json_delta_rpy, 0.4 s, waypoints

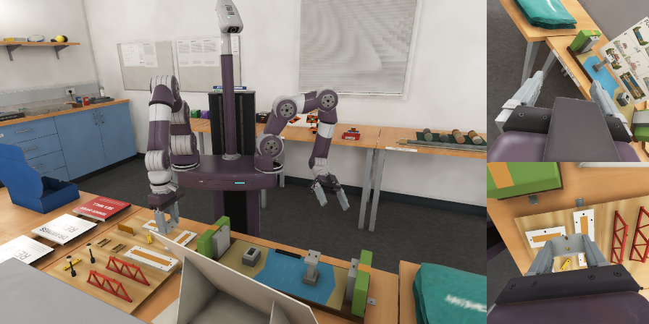R 439 -126 125, 4 6 -100, 96 -29 2, 55. L 221 444 107, 89 22 -41, 38 -86 36, 94. Base. Camera 1240 256 651, -93 -14 -35, -14 99 -3

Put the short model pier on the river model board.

{"right": {"position": {"x": 2.7, "y": 141.1, "z": 47.5}, "rotation": {"roll": 24.3, "pitch": -6.8, "yaw": -2.5}, "grip": 0.46}, "left": {"position": {"x": -0.1, "y": -0.1, "z": 0.0}}, "base": {"forward": 0.1, "left": 0.2, "turn_left": 0.0}}
